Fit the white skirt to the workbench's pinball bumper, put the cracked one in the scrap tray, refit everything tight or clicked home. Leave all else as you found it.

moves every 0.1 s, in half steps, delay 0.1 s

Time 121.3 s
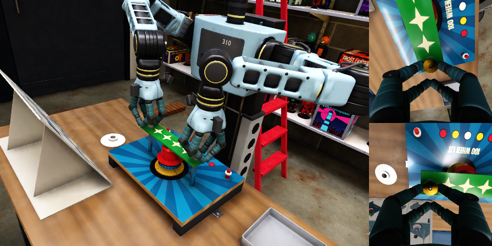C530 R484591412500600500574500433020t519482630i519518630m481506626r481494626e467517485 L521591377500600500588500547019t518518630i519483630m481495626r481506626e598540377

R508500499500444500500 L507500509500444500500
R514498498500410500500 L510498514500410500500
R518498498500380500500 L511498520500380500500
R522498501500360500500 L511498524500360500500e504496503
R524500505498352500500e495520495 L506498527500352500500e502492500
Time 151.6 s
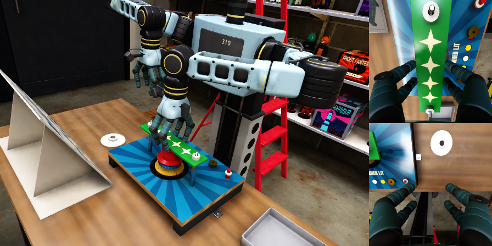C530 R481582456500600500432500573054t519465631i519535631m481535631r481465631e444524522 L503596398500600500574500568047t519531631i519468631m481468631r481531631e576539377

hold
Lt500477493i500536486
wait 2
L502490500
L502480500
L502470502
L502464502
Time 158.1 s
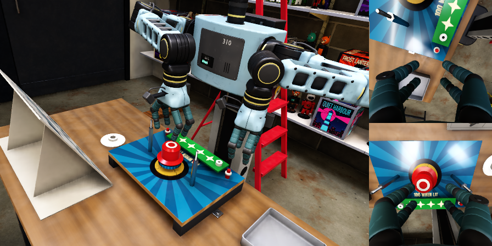C530 R503591401500600502432499573054t519465631i519535631m481535631r481465631e476532472 L550590381499600501548500588041t519529631i519472631m481472631r481528631e626544387

R501562496 L543464449498484498500
R500542502 L524478469
R499524504t500505500i500495500m500495500r500505500
R499510504
Rt500505500i500495500m500495500r500505500
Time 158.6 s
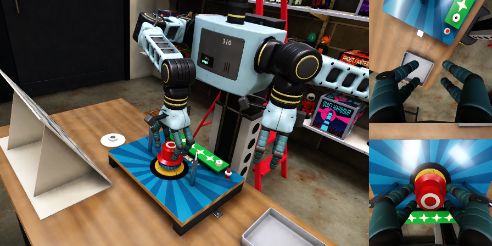C530 R503603398500600501432500573053t519465631i519535631m481534631r481465631e478538470 L559583371500600500538500592042t519529631i519471631m481471631r481529631e631545391

Rt500506500i500495500m500495500r500505500 L501498504500500500500
Rt500505500i500495500m500495500r500505500
Rt500506500i500495500m500495500r500505500
Rt500501500i500495500m500495500r500505500
Rt500502499i500499500m500499500r500501500
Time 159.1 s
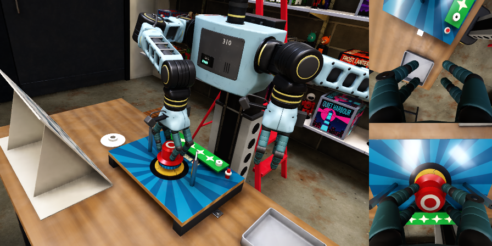C530 R503604398500600500432500573038t519473632i519527631m481527631r481473631e478538470 L559583371500600500538500592042t519529631i519471631m481471631r481529631e631545391

Rt500511497i500485496m500485496r500515496
Rt500521493i500472489m500472489r500529489
Ri500472489m500472489r500529488
hold
Rt499520493i500471488m500471488r500529488 L497498504
R499496504t499522491i500468485m500468485r500532485
Rt499525490i500464483m500464483r500535483
Rt499523491i500466484m500466484r500534484
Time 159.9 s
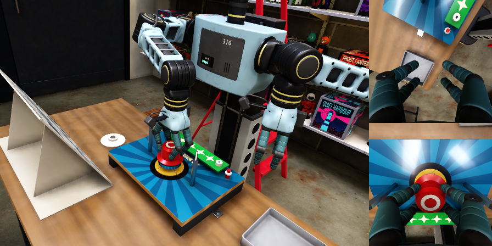C530 R503604398500600500432500573032t519476630i519525630m481524631r481476631e478538470 L559583370500600500538500592042t519529631i519471631m481471631r481529631e631545391

Rt499519493i500471488m500471488r500528488
Rt499522492i500468486m500468486r500532486
Rt499521493i500469487m500469487r500530487
R499492504t499518494i500473489m500473489r500527489
R499486504
R499470504t499519493i500471488m500471488r500529488
R499458504t499518494i500473489m500473489r500527489 L499498504
R499448504
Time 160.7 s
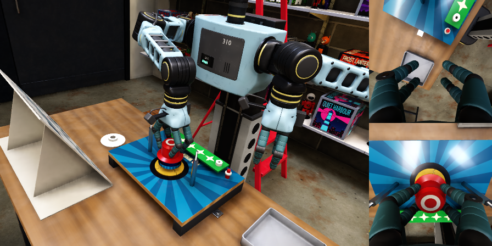C530 R503601398500600500432500573032t519476630i519525630m481524631r481476631e478537470 L559583371500600500538500592042t519529631i519471631m481471631r481529631e631545391

R499448504
R501458504
R501476504
hold
hold
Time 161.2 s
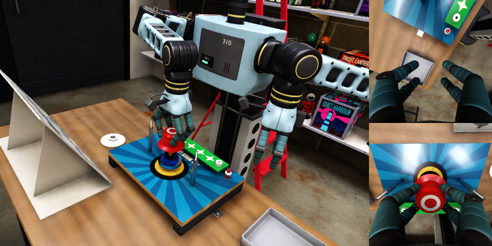C530 R503592398500600500432500573032t519476630i519525630m481524631r481476631e478533471 L559583371500600500538500592042t519529631i519471631m481471631r481529631e630545391

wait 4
R499500504
hold
hold
R486486510
R467470518
R442446528
R422432538
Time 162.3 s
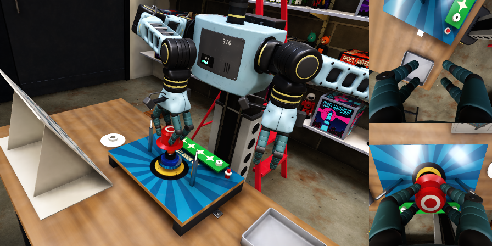C530 R501591399500600500432500573032t519476630i519525630m481524631r481476631e477532472 L559583370500600500538500592042t519529631i519471631m481471631r481529631e630545391

R405434544t499519494i500471488m500471488r500529488
R398452549t499521492i500467485m500467485r500532485
R392488550t499524490i500464482m500464482r500535482
R394522550t499525490i500463481m500463481r500537481
R414556541e454520538
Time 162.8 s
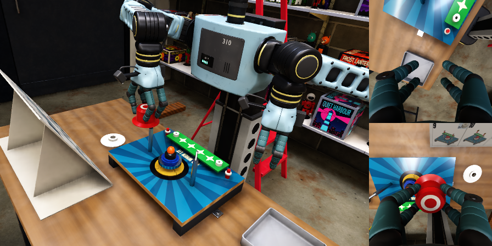C530 R482580407500600499432500573032t519476630i519525630m481524631r481476631e464527482 L559583371500600500538500592042t519529631i519471631m481471631r481529631e631545391

R439576530t499519493i500470487m500470486r500529487
R470586516t499517495i500473489m500473489r500526490
R489588509t499520493i500469486m500469486r500530487
R499588504t499522492i500466484m500466483r500533484
R501588504t499525490i500463481m500462480r500537481
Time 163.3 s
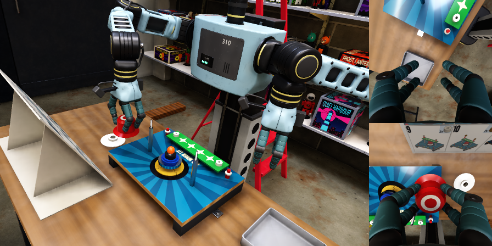C530 R469595413500600500432500573032t519476630i519525630m481524631r481476631e457533488 L559583371500600500538500592042t519529631i519471631m481471631r481529631e631545391

R501578504
R499566504
R499544504
R500526502t500519494i500471488m500471488r500529488
Rt500507498i500489497m500489497r500510497
